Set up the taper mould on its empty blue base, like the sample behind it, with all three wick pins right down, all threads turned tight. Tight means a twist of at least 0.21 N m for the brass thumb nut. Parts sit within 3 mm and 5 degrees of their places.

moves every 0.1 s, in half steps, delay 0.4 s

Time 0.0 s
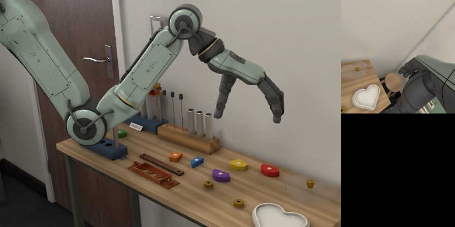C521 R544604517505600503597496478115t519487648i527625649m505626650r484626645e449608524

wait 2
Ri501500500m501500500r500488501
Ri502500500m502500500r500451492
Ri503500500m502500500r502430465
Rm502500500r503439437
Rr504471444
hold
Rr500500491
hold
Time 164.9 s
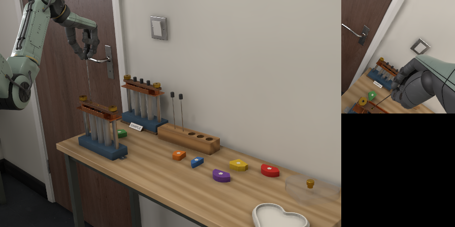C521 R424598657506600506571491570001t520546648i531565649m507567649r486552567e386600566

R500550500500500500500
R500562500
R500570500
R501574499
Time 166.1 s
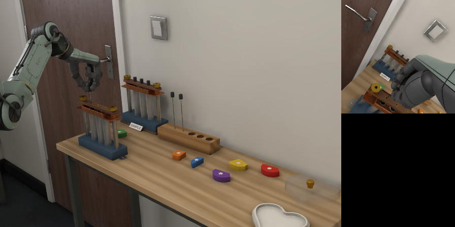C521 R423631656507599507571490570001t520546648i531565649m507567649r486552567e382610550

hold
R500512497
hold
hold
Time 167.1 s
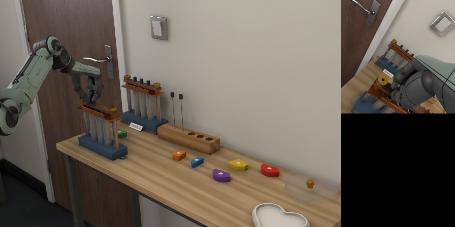C521 R423639656507599508571490570001t520546647i531565649m507567649r486552567e382611548

Ri500501500m500501500
R500500500t500497500i500502499m500503500
Rt500497500i500503499m500504500
Rt500498500
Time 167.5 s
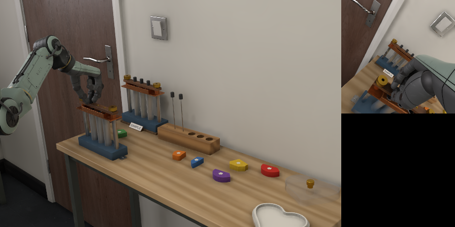C521 R423639656507599507571490570004t520544647i531567650m507568649r486552567e382611548

Rt501500500
R501496499t500500501i500501500m500501500r500499502
R501482499t500499501i500502501r500497507
R503464500t500498501i500502501m501501500r500497508
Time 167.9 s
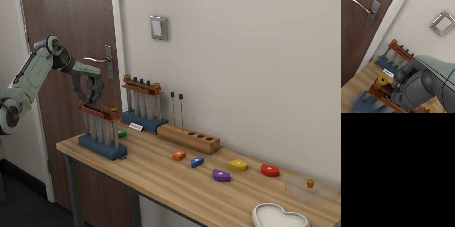C521 R423639656507600507571490570010t520541648i531570649m507572649r486552567e382611548

R517446503t500498500i500502501r500498508
R534440503501500499500t500497500i500502500m501502500r500499505
R558454502509500492500t500495500i500505500m500504500r500500504
R578472502516498485500r500500502
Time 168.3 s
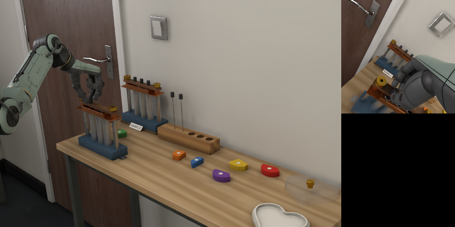C521 R424633656507599507571490570013t520540649i531572650m508573649r486549575e382610549

R589486502517496483500
R598490502517496483500
R600492502517498483500
R599494504516498485500
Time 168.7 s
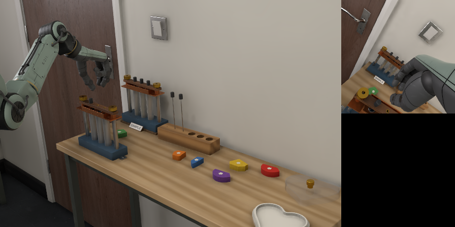C521 R436624657513598514569481570021t520536649i531576650m508576649r486549579e386609550

R598494505510498490500
R595494505501498499500
R596492507491498508500
R597490511483498514500
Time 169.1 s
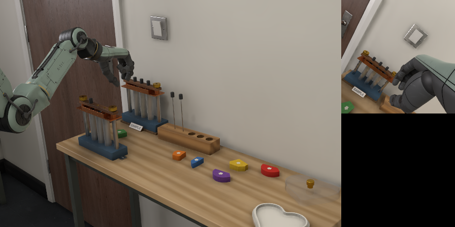C521 R458622658524594526564465568023t520535648i531577650m508577649r486548579e392609548

R593488515480498517500
R588490515480498517500
R573500512484498515500
R556518509489498511500
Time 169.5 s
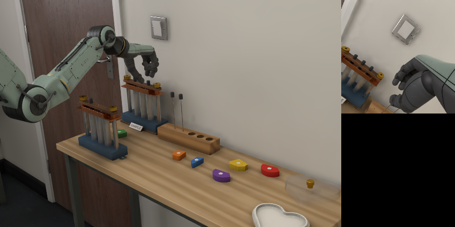C521 R480621660519596520565473571023t520535649i531577650m508577649r486548579e406600556

R532530505491500506500
R511532503
R500524500
R497510500501500499500
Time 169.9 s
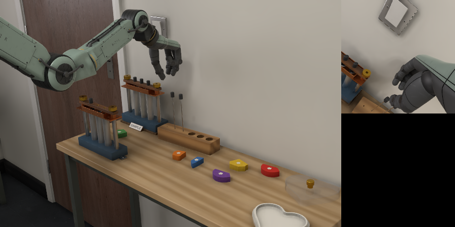C521 R496622662506599508566490575023t520535649i531577650m508577649r486548579e422584567

hold
R500500500
hold
R500512500
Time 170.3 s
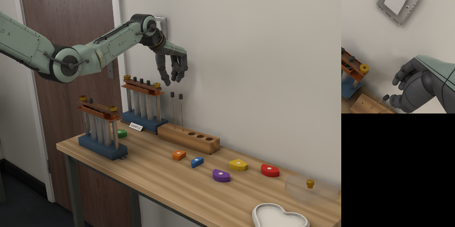C521 R497626662506600506566492575023t520535649i531577650m508577649r486548579e423582567

R497528500
R496540499
R499544499
R500538500
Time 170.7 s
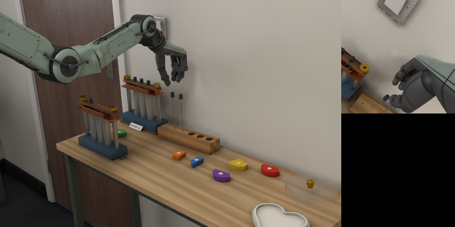C521 R497627662506600506566491575023t520535649i531577650m508577649r486548579e423583567

R500526500
R500514500
hold
R500500500
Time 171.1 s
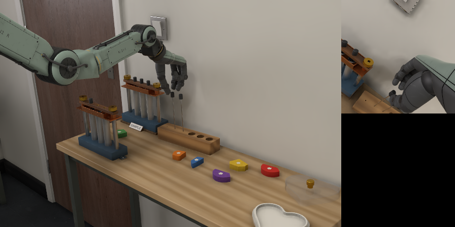C521 R497636662506600506566492575023t520535649i531577650m508577649r486548579e422584567

Rt500503500i500498500m500499500
Rt500505500i500496500m500496500
Ri500496500
Rt500504500i499495500m500496500
Rt500504500i499495500m500496500
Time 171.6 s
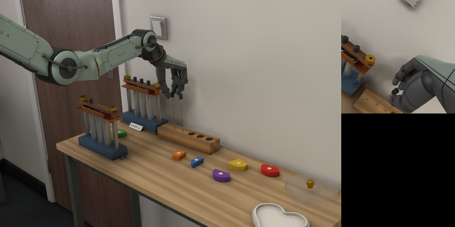C521 R497638662506600506566491575023t520535649i531577650m508577649r486548579e422584567

Rt500504500i500495500m500496500
Rt500504500i500495500m500496500
Rt500504500i500495500m500496500
Rt500499500i500495500m500501500
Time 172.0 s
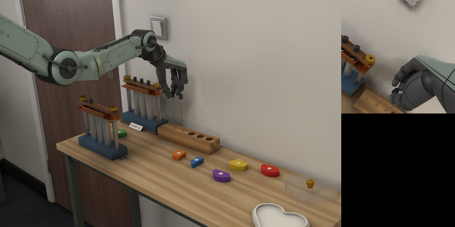C521 R497638662506600506566491575013t520540649i531572650m508573649r486548579e422584567

Rt500505498i499498499m500498499
Rt501513496i499496498m500495498r500500497
Rt502517494i499496497m500493497
Rt501512496i499496498m500494497r500500496
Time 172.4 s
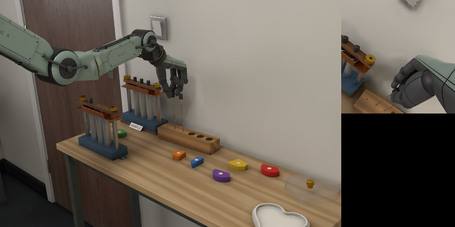C521 R497638662506600506566491575005t520543649i531567650m508569650r486548579e422584567

Rt501512496i499495498m499493497r500500497
Rr500500497
Ri499494498m499492497r500500497
Rt501512496r500501497
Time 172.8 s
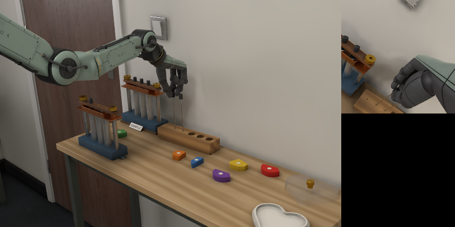C521 R497638662506600506566491575002t520546648i531566649m508569650r486549577e422584567

R500494500t501513496r500501497
R500476500r500501497
R499456499t500514495r500501497
R493434499m500492496
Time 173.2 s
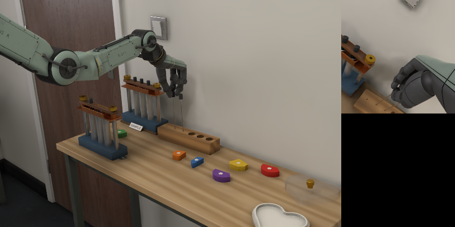C521 R497638662506600506566491575002t520546648i531566649m507568649r486549573e422584567

R484424496503500500500t500514495i498494498m500491496r500501498
R472430494507500496500t500516495r500502499
R459444493510500490500t500516494m500490495
R448452490514502486500
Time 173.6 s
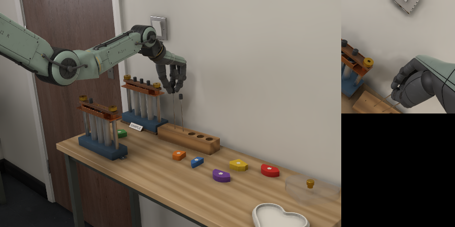C521 R497631662506600507566491575001t520546648i531565649m507569650r486550569e422584567

R436458487516502485500i498493497
R427462485517502483500
R418460482517504486500
R410456482513504490500
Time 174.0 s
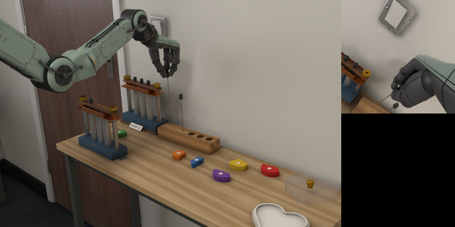C521 R490616661512598513565482574001t520547648i531565649m508569650r486552568e415592562

R404454482506502494500
R404454485500502500500
R405454489490502510500
R410454493480504520500
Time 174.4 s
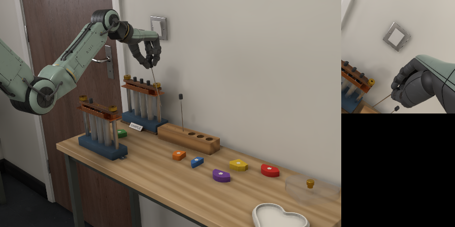C521 R474607658524594526564465568001t520547648i530565649m508568649r486552568e401604554

R415452496477504522500
R419454498477502522500
R438466499480500517500
R460476500486500511500
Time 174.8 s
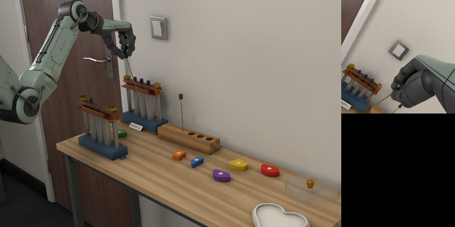C521 R452596654521595523566469568001t520547648i530565649m508568649r486552568e395603558

R480488500491502508500t499516494i499494498
hold
hold
R493512493
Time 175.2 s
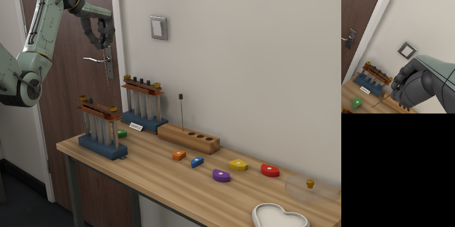C521 R437588653509599508570488570001t520547648i530565649m508568649r486552568e394596569

R486524486
R482532484
R480532483
R487526487
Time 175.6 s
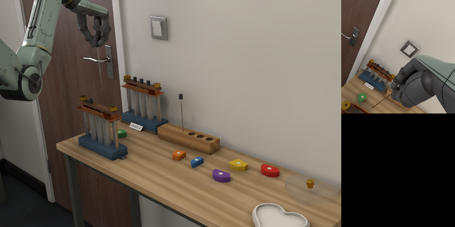C521 R435587653506600506571491570001t520547648i531565649m508569649r486552568e393596569

R493518493
R497514497
R499512499
R500512500
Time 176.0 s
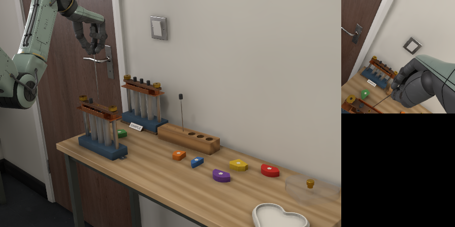C521 R431594650506600506571491570001t520547648i531565649m508569649r486552568e390601564

R500510500
R500506500
hold
hold
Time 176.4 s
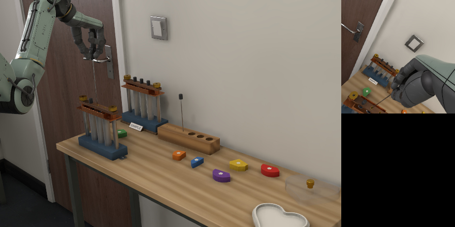C521 R430597649506600506571492570001t520547648i531565649m508569649r486552568e389602562

R500512500
R499524499
R499532499
R499538501
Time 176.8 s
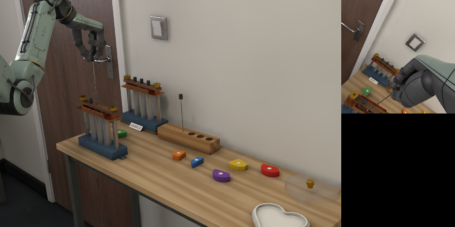C521 R430598649506600506571491570001t520547648i531565649m508569649r486552568e389602561

R499550501
R500562500
R500570500
R501574499
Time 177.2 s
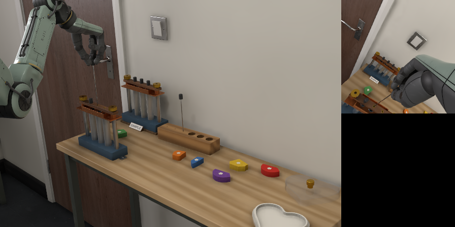C521 R430604649506600506571491570001t520547648i531565649m508569649r486552568e388604559

R500576500
R500576500
R499576499t498515494i498495498m499489494
R500570500
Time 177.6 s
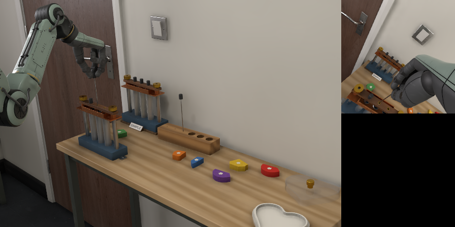C521 R430617649506600506571491570001t520547648i531565649m508569649r486552568e386608552

R500560500
R501548499
R500540497
R499532499
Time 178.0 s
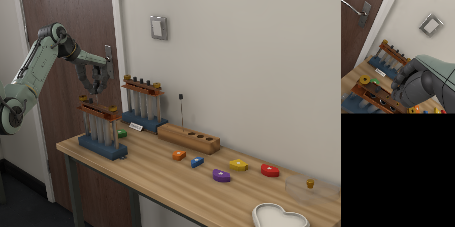C521 R430631649506600506571491570001t520547648i530565649m507569649r486552568e384611546

R500520500
Rt499515495m501490496
hold
hold
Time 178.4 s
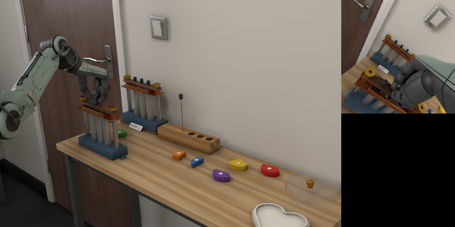C521 R430639649506600506571491570001t519547648i530565649m507568648r486552568e384612544

R500506500
R500502500t499512496i499496499m500492497
R500500500t499504499i500498500m500497499
Rt500499500i500500499m500500499
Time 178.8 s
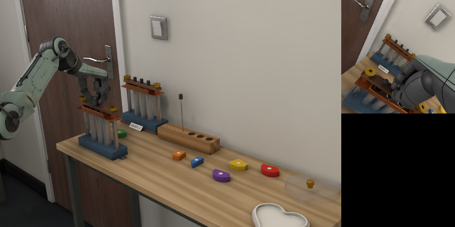C521 R430639649507600506571491570001t520547648i530565649m508569649r486552568e384612544

Ri500501500
Rt500499500m500501500
Rt500499500i499501500m500501500
Rt500497499i499503499m500503500
Rt500496499i499503499m500503499
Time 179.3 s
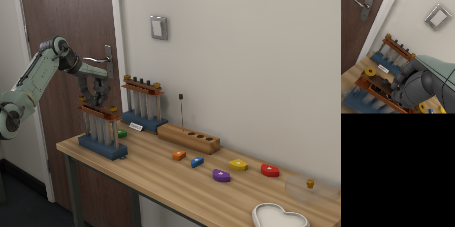C521 R430639649506600506571491570003t520545648i531566649m508570649r486552568e384612544

Ri500503500m500503500
Rt500499500m500501500
R500496500i501500500m500499500
R501482501t500499501i500502501m500498501r500498505
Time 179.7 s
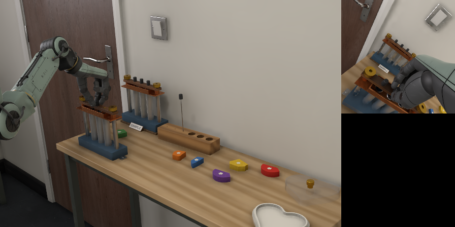C521 R430639649506600506571492570008t520543648i530569649m508572649r486552568e384612544

R504464501t500495501i500505501m500502501r500497508
R517448500t500494501i500506501m500504501r500497508
R534438497501498499500r500499506
R558450496509498492500r500499504
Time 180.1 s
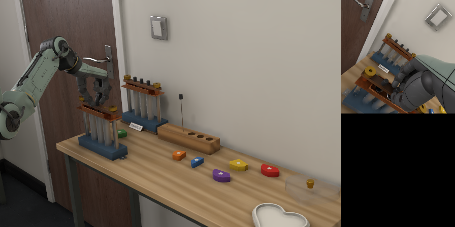C521 R430638649506600506571492570011t520541647i531570649m508573649r486552568e384612544

R579468495516498485500i500501500r500500503
R592482494517496483500
R598486494517496483500r500500501
R600488494517498483500
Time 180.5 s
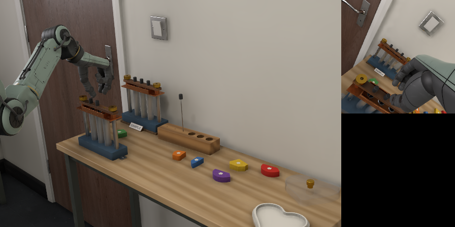C521 R436626649508599508570489570021t519536649i531576650m508577650r486549577e387610547

R599488495516498485500
R600488502509498492500
R603488508500498500500
R602492515491498508500
